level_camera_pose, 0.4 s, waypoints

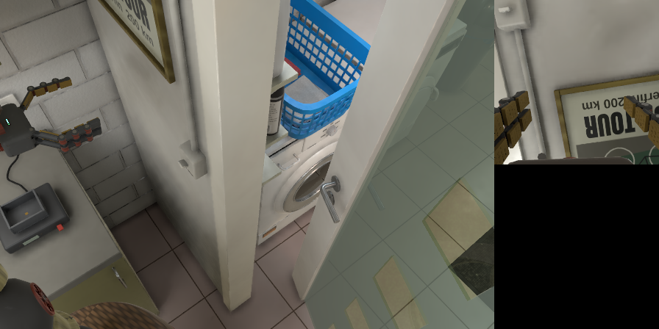R -337 686 597, 79 13 60, -59 -11 80, 126. Camera 2096, 2 84 54, 100 -2 0
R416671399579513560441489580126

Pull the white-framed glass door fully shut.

R427677386586528543463474589070
